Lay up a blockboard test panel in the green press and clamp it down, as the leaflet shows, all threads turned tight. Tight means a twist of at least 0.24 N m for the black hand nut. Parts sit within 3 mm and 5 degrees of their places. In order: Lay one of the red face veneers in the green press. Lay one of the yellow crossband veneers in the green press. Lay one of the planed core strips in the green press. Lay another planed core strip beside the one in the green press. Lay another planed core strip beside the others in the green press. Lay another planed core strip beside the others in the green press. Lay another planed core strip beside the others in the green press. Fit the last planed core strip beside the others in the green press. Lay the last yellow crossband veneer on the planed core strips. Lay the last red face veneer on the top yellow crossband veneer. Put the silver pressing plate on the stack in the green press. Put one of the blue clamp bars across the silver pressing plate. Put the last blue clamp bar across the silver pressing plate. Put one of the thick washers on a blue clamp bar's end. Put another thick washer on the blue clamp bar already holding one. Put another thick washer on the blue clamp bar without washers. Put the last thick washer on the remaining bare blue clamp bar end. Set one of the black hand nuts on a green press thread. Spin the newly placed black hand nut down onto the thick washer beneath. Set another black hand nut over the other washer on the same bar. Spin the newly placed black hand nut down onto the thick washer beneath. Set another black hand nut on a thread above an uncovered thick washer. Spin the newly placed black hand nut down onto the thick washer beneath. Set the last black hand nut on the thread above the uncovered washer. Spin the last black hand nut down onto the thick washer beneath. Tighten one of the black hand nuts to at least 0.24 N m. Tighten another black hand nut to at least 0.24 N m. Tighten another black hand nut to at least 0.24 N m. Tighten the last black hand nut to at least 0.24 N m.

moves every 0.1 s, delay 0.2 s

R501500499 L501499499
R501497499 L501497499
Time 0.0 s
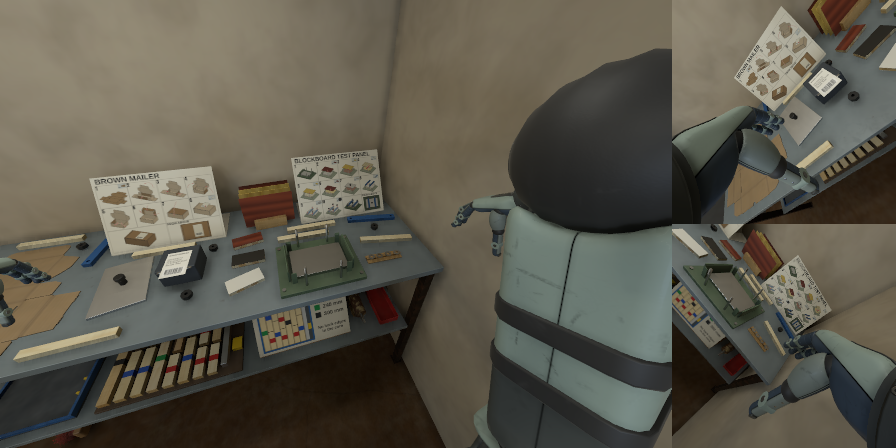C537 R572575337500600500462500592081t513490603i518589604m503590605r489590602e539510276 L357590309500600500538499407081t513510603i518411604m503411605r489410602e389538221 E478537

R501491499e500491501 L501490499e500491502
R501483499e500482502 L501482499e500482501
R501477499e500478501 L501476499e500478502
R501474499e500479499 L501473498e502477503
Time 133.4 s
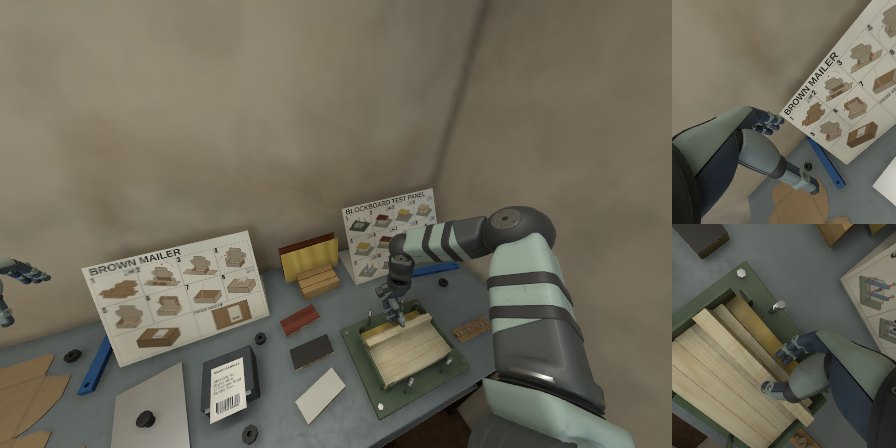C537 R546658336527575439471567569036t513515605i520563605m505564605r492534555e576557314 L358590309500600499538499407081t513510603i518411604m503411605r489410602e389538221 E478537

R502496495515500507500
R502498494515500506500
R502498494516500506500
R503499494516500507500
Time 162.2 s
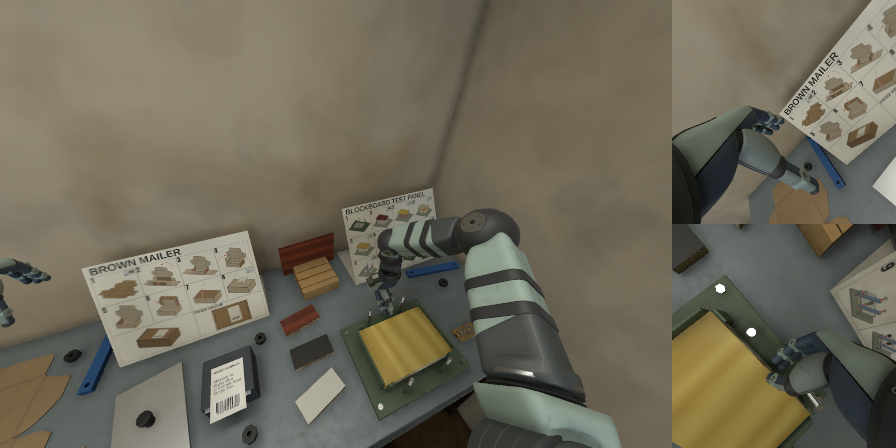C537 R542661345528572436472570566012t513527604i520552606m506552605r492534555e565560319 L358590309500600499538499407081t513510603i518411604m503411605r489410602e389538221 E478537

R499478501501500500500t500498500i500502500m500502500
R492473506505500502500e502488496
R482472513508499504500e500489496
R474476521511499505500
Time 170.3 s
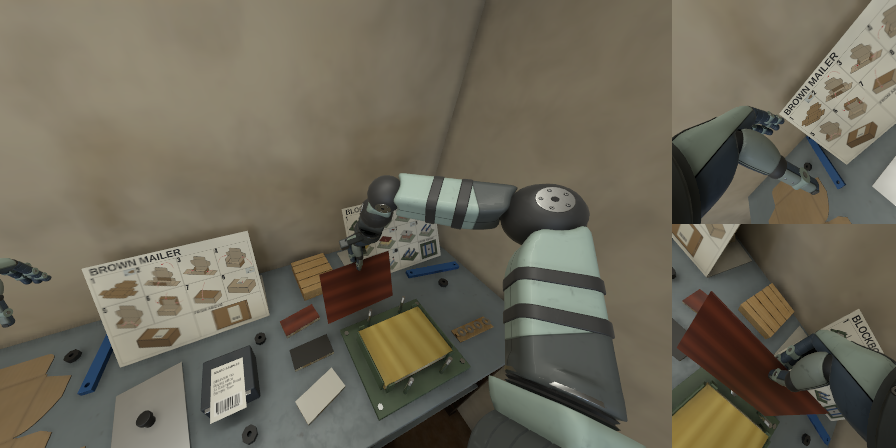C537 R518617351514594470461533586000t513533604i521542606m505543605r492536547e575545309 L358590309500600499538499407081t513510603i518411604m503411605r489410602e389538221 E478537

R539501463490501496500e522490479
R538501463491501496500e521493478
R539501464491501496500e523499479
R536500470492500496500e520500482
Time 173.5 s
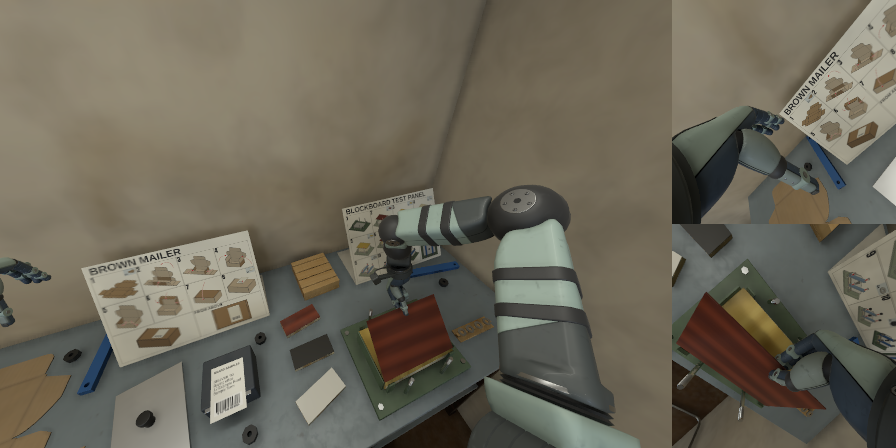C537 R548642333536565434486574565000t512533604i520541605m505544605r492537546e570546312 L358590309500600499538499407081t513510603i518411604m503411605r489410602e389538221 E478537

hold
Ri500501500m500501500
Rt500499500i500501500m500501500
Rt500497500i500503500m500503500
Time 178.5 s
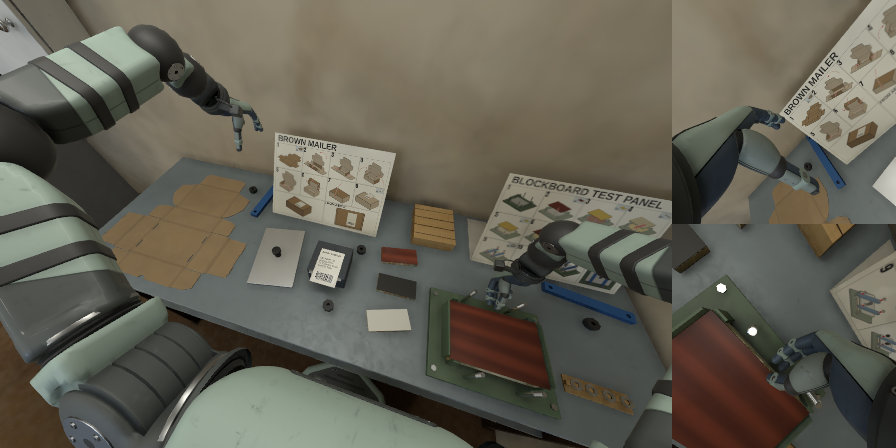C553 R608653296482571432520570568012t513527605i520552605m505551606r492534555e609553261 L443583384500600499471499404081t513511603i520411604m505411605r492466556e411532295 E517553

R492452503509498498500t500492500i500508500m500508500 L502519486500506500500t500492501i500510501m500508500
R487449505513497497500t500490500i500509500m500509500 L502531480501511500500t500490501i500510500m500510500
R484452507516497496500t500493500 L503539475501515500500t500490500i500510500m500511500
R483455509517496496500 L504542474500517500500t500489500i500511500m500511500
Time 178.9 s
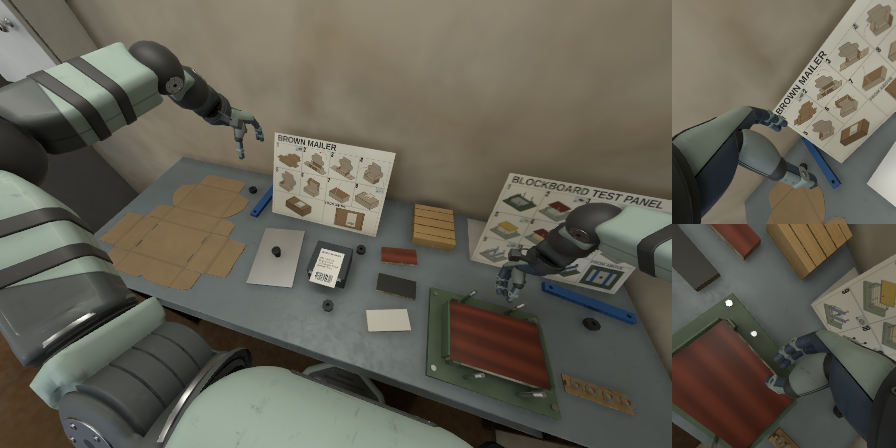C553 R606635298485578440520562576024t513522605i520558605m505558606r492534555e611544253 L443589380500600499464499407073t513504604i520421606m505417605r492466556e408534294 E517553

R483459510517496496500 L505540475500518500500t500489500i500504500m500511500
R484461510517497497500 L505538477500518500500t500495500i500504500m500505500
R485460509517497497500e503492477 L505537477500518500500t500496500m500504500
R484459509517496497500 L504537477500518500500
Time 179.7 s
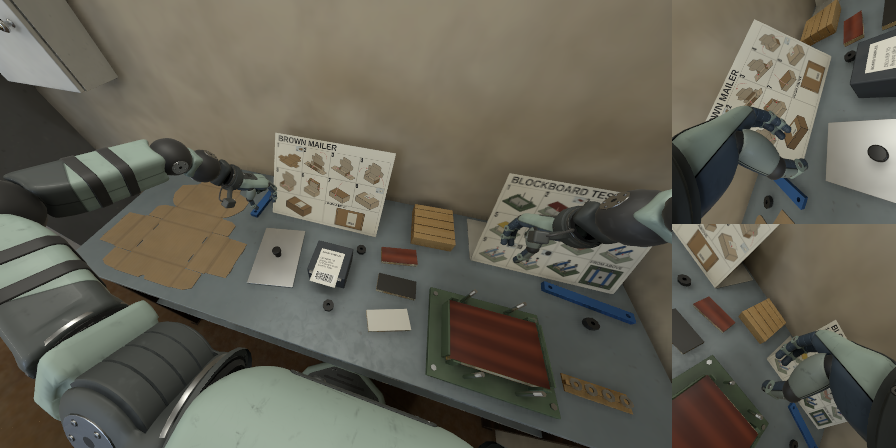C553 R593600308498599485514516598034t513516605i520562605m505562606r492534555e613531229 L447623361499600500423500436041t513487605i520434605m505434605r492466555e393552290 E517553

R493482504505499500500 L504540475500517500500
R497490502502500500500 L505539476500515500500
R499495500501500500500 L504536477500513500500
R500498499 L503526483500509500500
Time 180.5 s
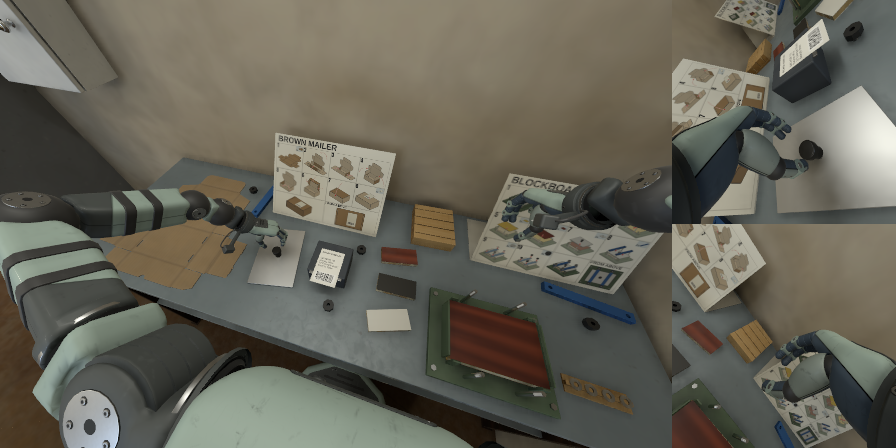C553 R587586313500600500511500599034t513516605i520562605m505562606r492534555e611527226 L450653343500600500404500474042t513488605i520434606m505434605r492466556e394561293 E517553

hold
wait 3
L501498498
hold
L500499498
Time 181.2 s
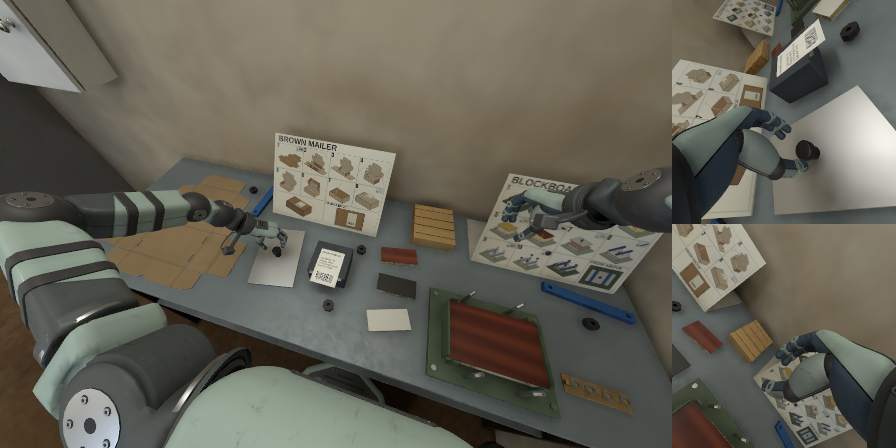C553 R587587313500600500511500599034t513516605i520562605m505562606r492534555e611527226 L450654342500600500403500474042t513488605i520434606m505434605r492466556e394561294 E517553

hold
hold
L500509502
L500519504
L500520503
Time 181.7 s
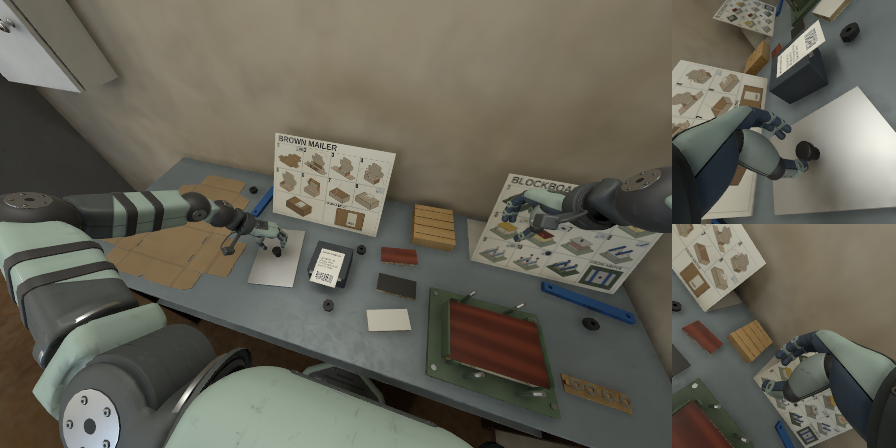C553 R587587313500600500511500599034t513516605i520562605m505562606r492534555e611527226 L450654342500600500403500474042t513488605i520434606m505434605r492466556e394561293 E517553

L500516501501500499500
L500515499
L500514498
L500508499
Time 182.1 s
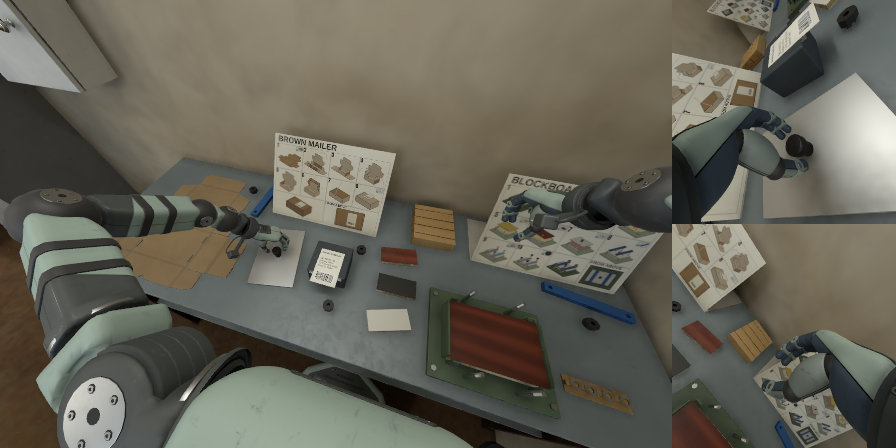C553 R587587313500600499511501599034t513516605i520562605m505562606r492534555e611527226 L450662344500600500403500474042t513488605i520434606m505434605r492466556e397564298 E517553

hold
hold
Lt500498500i500502500m500502500
Lt500494500i500505500m500505500
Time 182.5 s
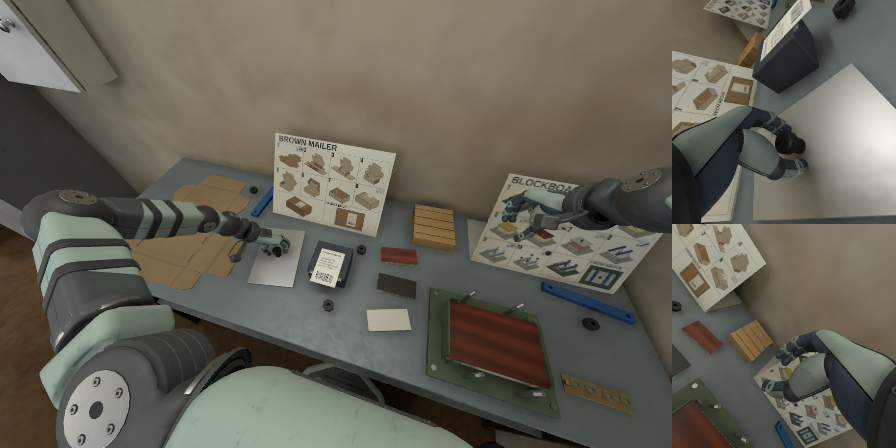C553 R587587313500600500511500599034t513516605i520562605m505562606r492534555e611527226 L450666344501600500403501474042t513488605i520434606m505434605r492466556e398566299 E517553

Lt500491500i500509500m500508500
Lt500489500i500510500m500510500
Lt500488500i500511500m500511500
Lt500490500i500506500
Lt500501500i500502500m500505500
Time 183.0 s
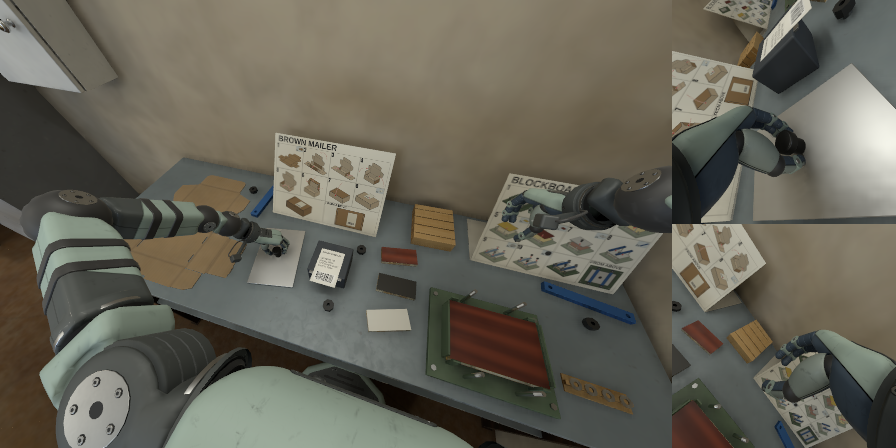C553 R587587313500600500511500599034t513516605i520562605m505562606r492534555e611527226 L450666344501600500403501474026t513480605i520442606m505441605r492466556e398566299 E517553

Lt500495498i499505498m500501499
Lt501487496i499509498m500504498r500500498
Lt502480493i498511496m500507496
Lt502479492i498512496m500508496r500500497
Lt502482494m500506497
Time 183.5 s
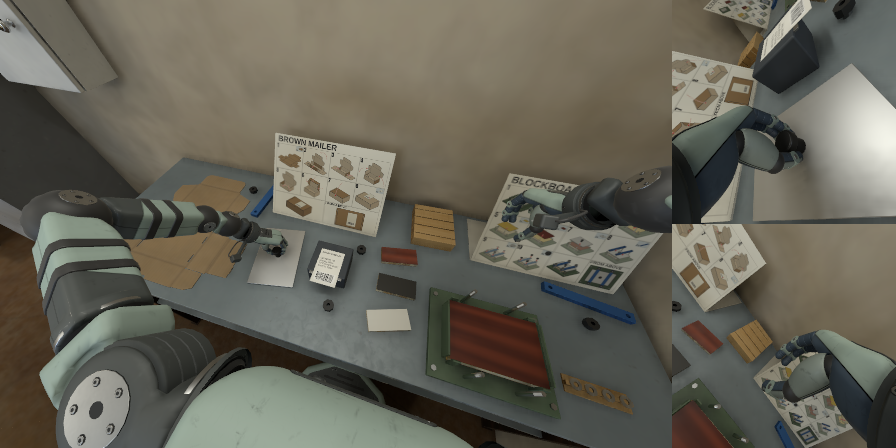C553 R587587313500600499511501599034t513516605i520562605m505562606r492534555e611527226 L450666344501600500403501474015t512475605i520446606m505449605r492466555e398566299 E517553

Lt502486496i499510497m499504498r500500498
Lr500500498
Lr500500498
L501496499m500504499r500500498
L501487498500501501500
L501475498500502500500t502485495i498511497r500499498
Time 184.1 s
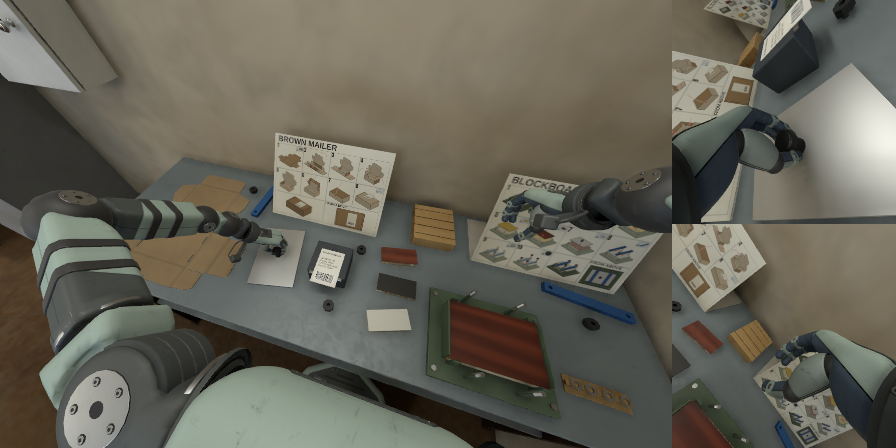C553 R587587313500600499511500599034t513516605i520562605m505562606r492534555e611527226 L450666344501600500403501474014t513475604i520446606m505450604r492466551e398566299 E517553

L503460499500505500500t501483494i498512496m500504498r500499498e492485489
L507448498500509500500t502481494i498514496m500505498
L516447496501512500500t502480493i497514495r500499498
L524455494500513500500
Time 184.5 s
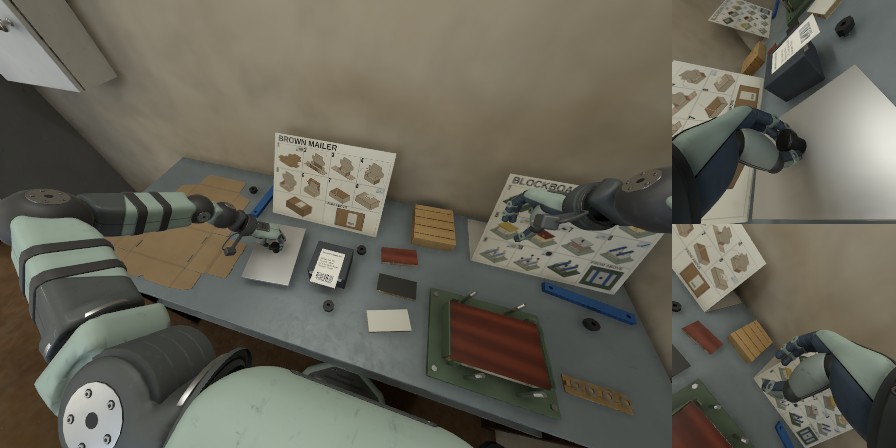C553 R587586312500600499511501599034t513516605i520562605m505562606r492534555e611527225 L451654343500600500402500480014t513474604i521446606m505451604r492465548e396562295 E517553

L534465494500514500500t503481493i497515495r500499499
L542473493500516501500
L547481491500517500500
L549485490500517500500
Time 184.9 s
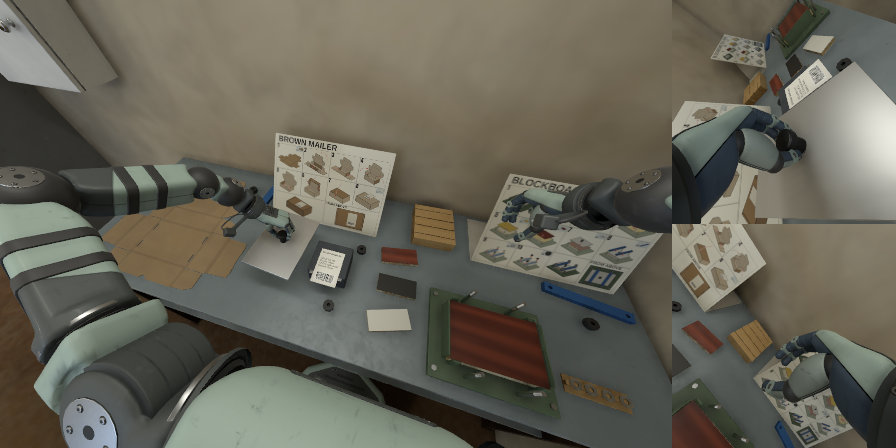C553 R587587313500600499511501599034t513516605i520562605m505562606r492534555e611527226 L463638341500600500400500500013t513474604i521446606m505451604r492464547e399553296 E517553

L548488489500517500500
L547488489500517500500
L546488490500517500500e539495518
L546488491500517500500
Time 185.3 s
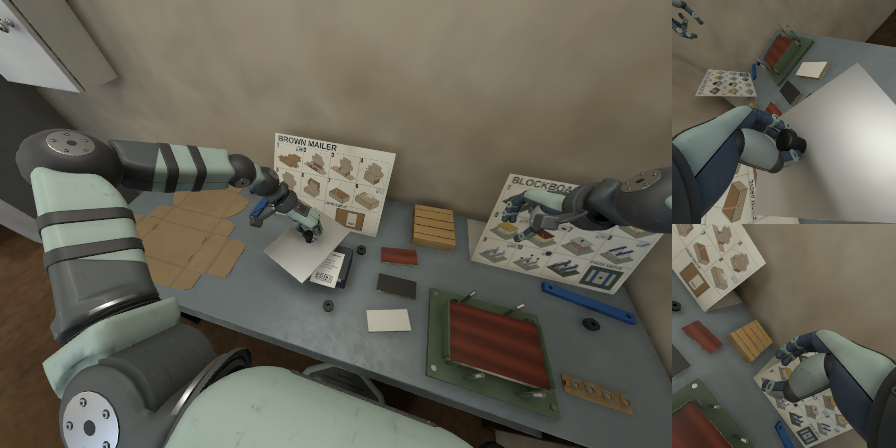C553 R587587312500600499511501599034t513516605i520562605m505562606r492534555e611527225 L483633337500600500404500527013t512474604i521446606m505451604r492464547e414546306 E517553

L546488491500517499500
L548487490501517499500
L548487489501517500500
L548488489500516500500
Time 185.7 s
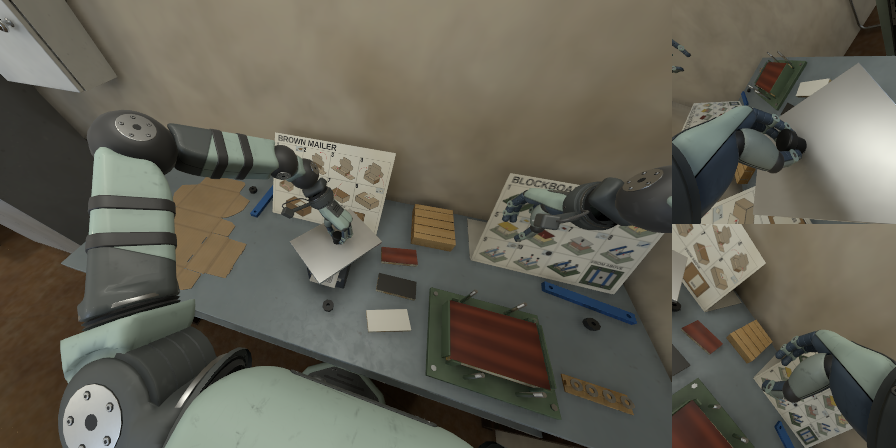C553 R587586312500600499511501599034t513516605i520562605m505562606r492534555e611527225 L504629334500600500414500551013t512474604i521446606m505451604r492464547e432544313 E517553

L548488490500515500500
L547488490500514500500
L544488491500512499500
L538490491500510499500t504481493i496516494
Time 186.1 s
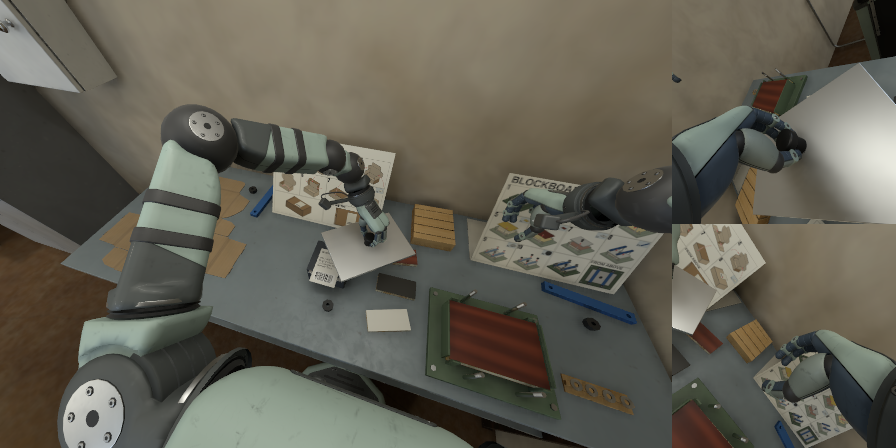C553 R587586312500600500511501599034t513516605i520562605m505562606r492534555e610527225 L526625330500600500429500571013t512474604i521446606m505451604r492464547e453543315 E517553

L526491493501507500500
L514493496501503500500
L506495498500501499500
L502496498
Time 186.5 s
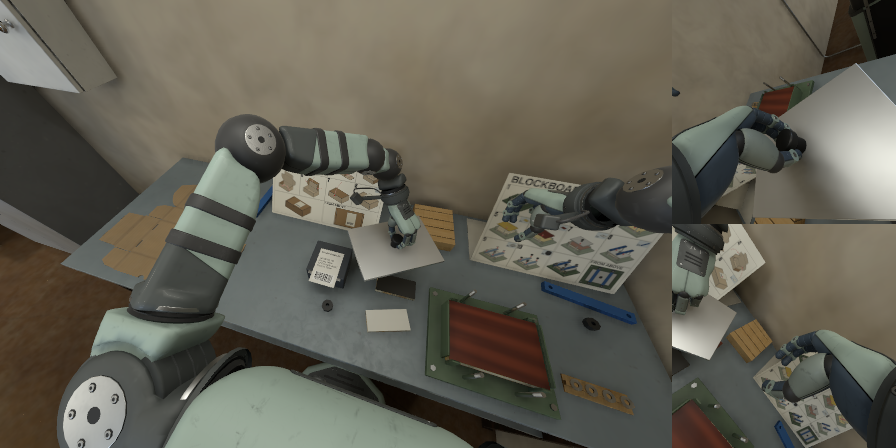C553 R587587312500600500511501599034t513516605i520562605m505562606r492534555e610527225 L540623327500600500439500580013t513474604i520445606m505451604r492464547e470545313 E517553

L500496499500500500500
hold
hold
Lt501481493m500503499
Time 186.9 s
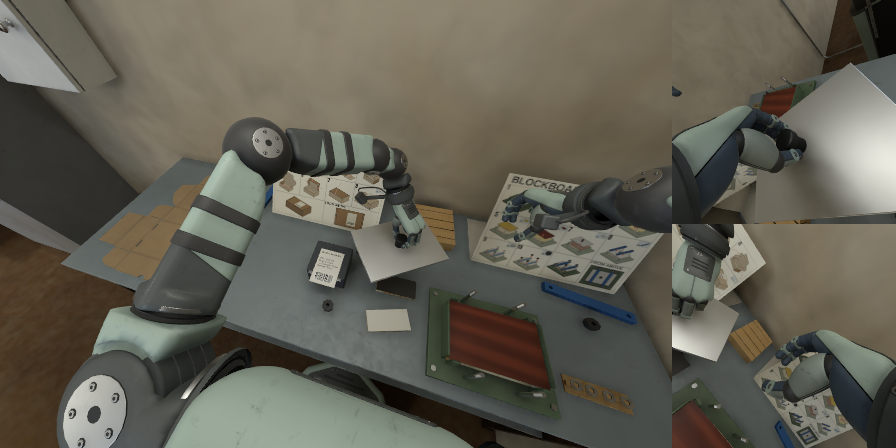C553 R587586312500600500511500599034t513516605i520562605m505562606r492534555e610526225 L543622327501600500440500580013t514474604i520445606m505451604r492464547e473546313 E517553

hold
hold
L496496499
hold
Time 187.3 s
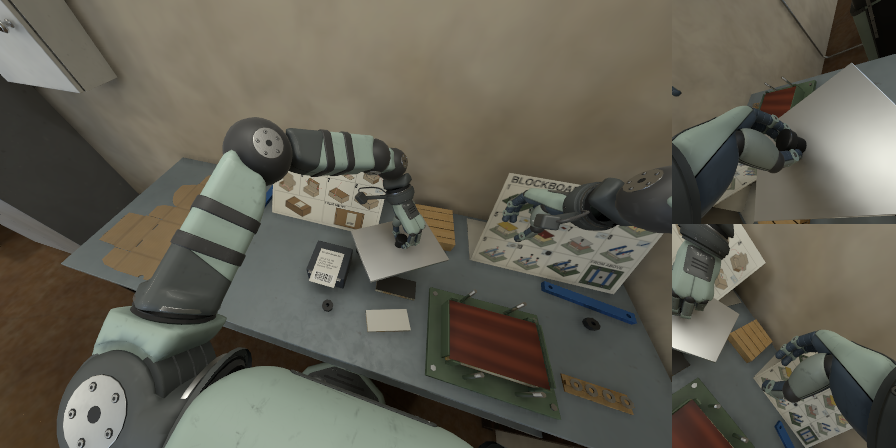C553 R587586312500600500511500599034t513516605i520562605m505562606r492534555e610527225 L543622327500600500440500580013t513474604i520445606m505451605r492464547e472546313 E517553

L497497499
hold
hold
L498496498
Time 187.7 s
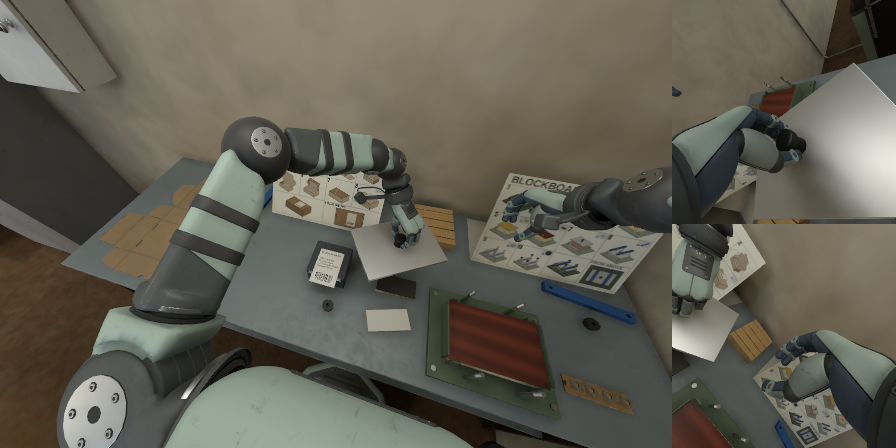C553 R587586312500600500511500599034t513516605i520562605m505562606r492534555e610527225 L542622327500600500440500580013t513474604i520445606m504451605r492464547e472546313 E517553

B500500498
B499498489
B498496476
B498494463
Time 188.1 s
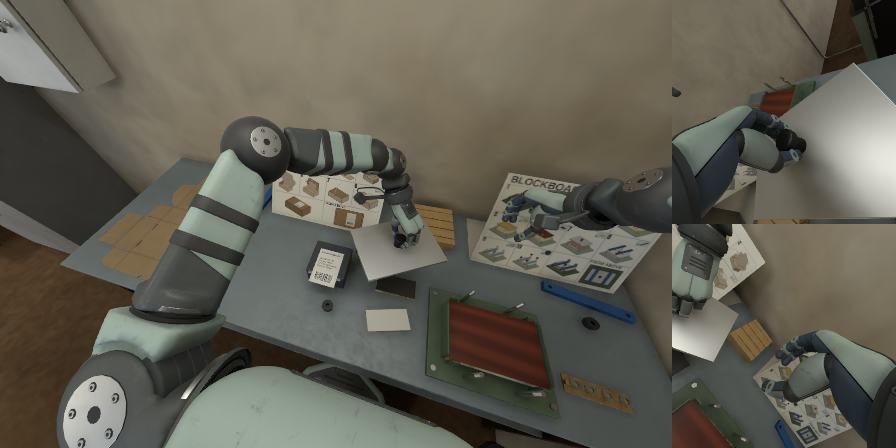C553 R587586312500600499511501599034t513516605i520562605m505562606r492534555e610527225 L542622327500600500440500580013t513474604i520445606m504451605r492464547e472546313 E517553

B497492452
B496491442
B495490434
B495489429
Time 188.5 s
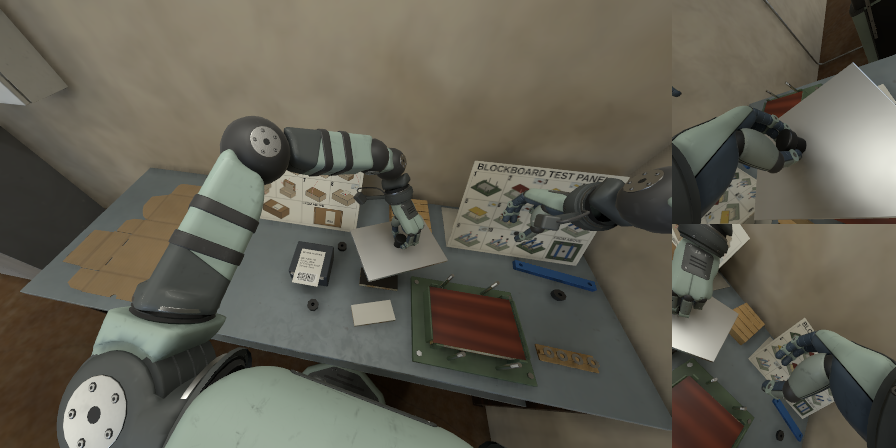C553 R587586312500600499511501599034t513516605i520562605m505562606r492534555e610527227 L542622326501600500440500580013t513474604i520445606m504451605r492464547e469546312 E517553

B495489428
B495489429
B495490433
B496491440
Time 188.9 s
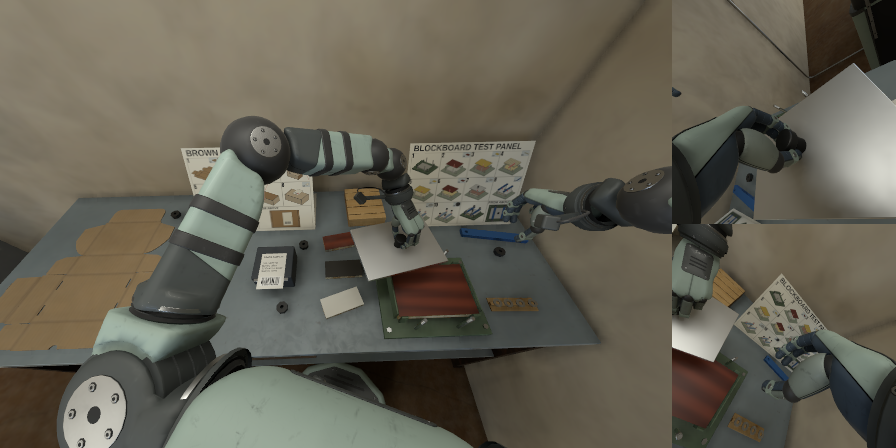C553 R587586312500600500511500599034t513516605i520562605m505562606r492534555e609527228 L542622326500600500440500580013t513474604i520445606m504451605r492464547e468546313 E517553

B497492449
B498493459
B498496472
B499498486
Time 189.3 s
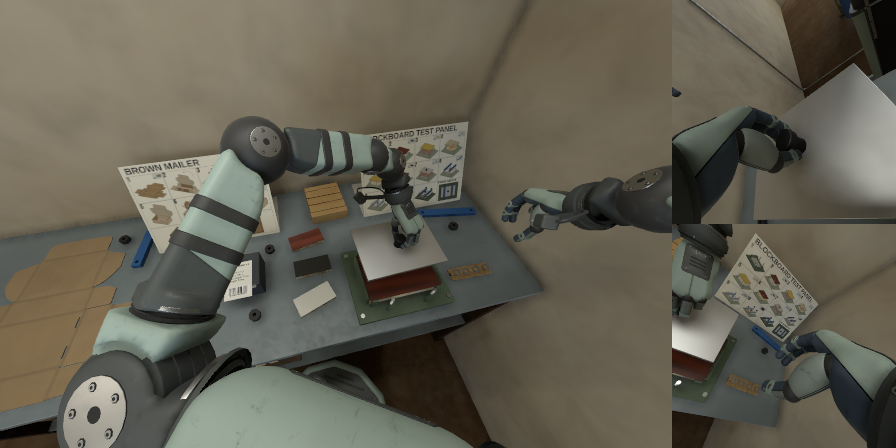C553 R587586312500600500511500599034t513516605i520562605m505562606r492534555e609526228 L542622327500600500440500580013t513474604i520445606m504451605r492464547e469546313 E517553

hold
hold
hold
hold
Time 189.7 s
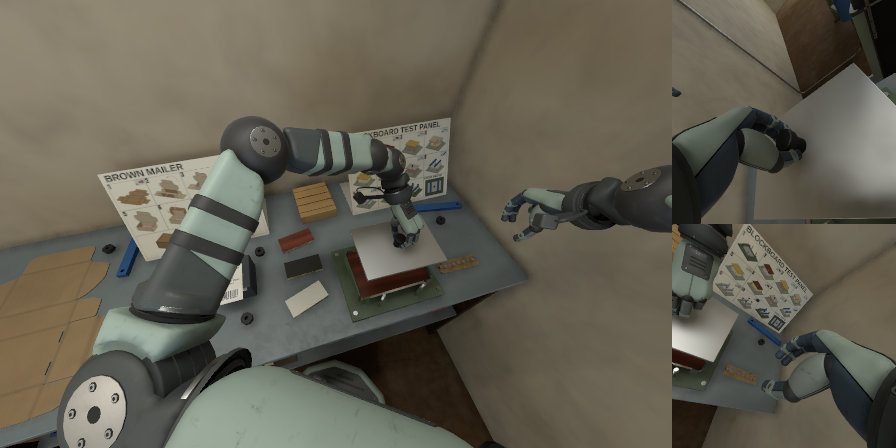C553 R586586312500600500511500599034t513516605i520562605m505562606r492534555e610526226 L542622327500600500440500580013t513474604i520445606m504451605r492464547e471546314 E517553

hold
hold
hold
hold
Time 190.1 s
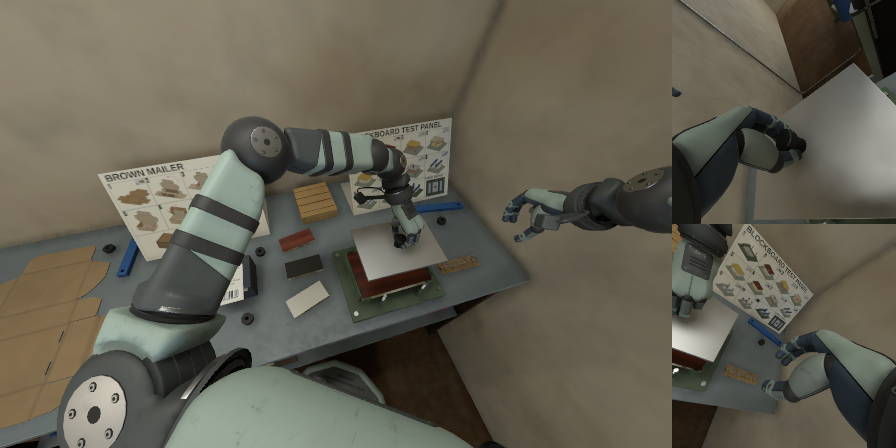C553 R587586312500600500511501599034t513516605i520562605m505562606r492534555e610527225 L542622327500600500440500580013t513474604i520445606m504451605r492464547e472546313 E517553

L498498499
L498509499
R499499498 L497522499
L496534500500499500500t501482494i498517494m501503499
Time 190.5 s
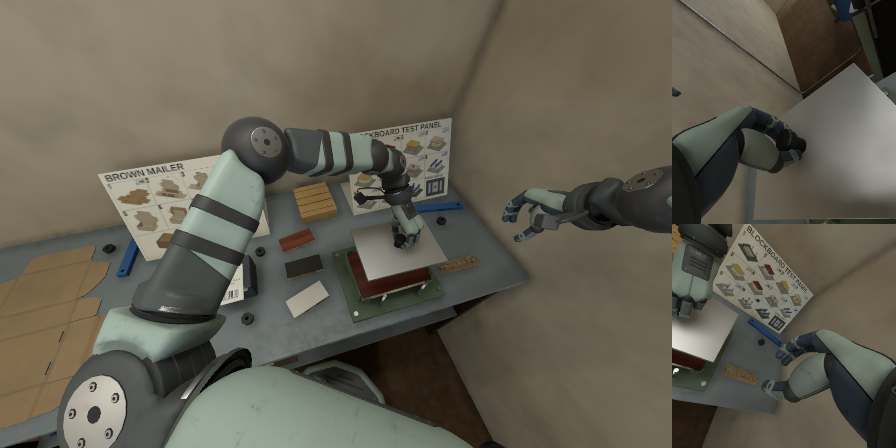C553 R587586312500600500511500599034t513516605i520562605m505562606r492534555e610527225 L542623327501600500440500580013t513474604i520445606m504451605r492464547e472546313 E517553

L497538500
L496531499
L497518499
L498507499
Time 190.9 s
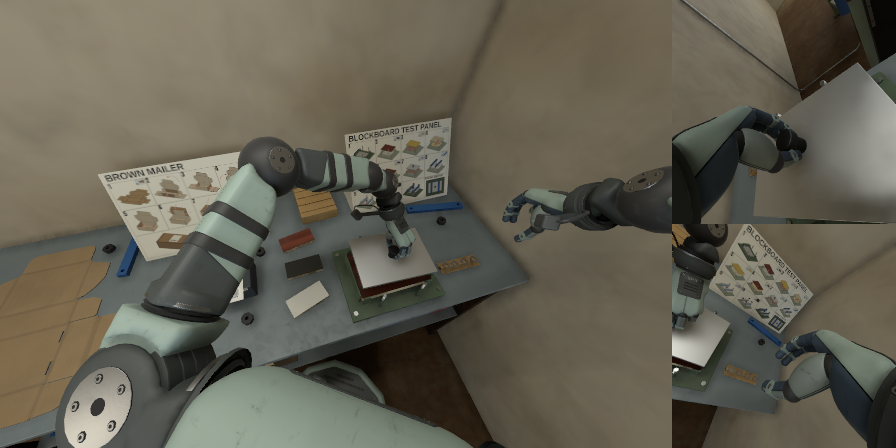C553 R587587312500600499511501599034t513516605i520562605m505562606r492534555e610527225 L541639327500600500439500580013t512474604i521446606m505451605r492464547e474554315 E517553

L498502498
hold
Lt504481493
hold
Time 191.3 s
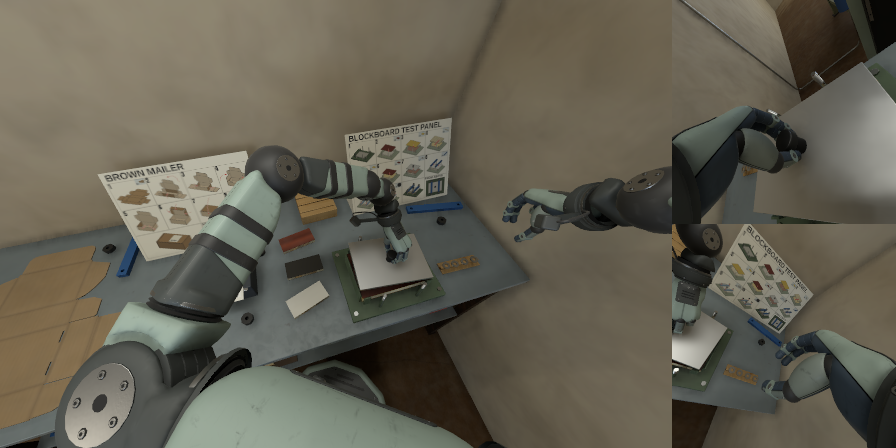C553 R587586312500600500511500599034t513516605i520562605m505562606r492534555e610527225 L541644327501600500439500580013t511474604i521446606m505451605r492464547e475558316 E517553

hold
hold
hold
hold
